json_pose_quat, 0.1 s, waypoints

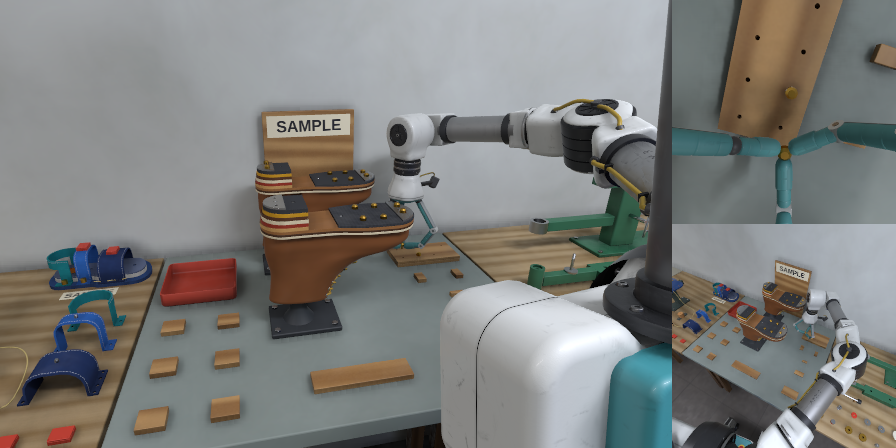R 739 -217 26, 0 0 -100, -93 37 0, 9, tips 0 -10 167, 10 6 167, -10 5 167. Base. Camera -76 247 485, 87 -32 -38, -34 -94 0
{"arm": {"position": [0.739, -0.217, 0.026], "rotation": [0.001, -0.559, 0.829, 0.001], "gripper": 0.009, "thumb": [0.000, -0.010, 0.167], "index": [0.010, 0.006, 0.167], "middle": [-0.010, 0.005, 0.167]}, "base": [0.000, 0.000, 0.000]}

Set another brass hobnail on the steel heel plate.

{"arm": {"position": [0.711, -0.178, 0.093], "rotation": [0.001, -0.560, 0.828, -0.004], "gripper": 0.000, "thumb": [0.000, -0.009, 0.166], "index": [0.007, 0.004, 0.166], "middle": [-0.008, 0.004, 0.166]}, "base": [0.000, 0.001, 0.000]}
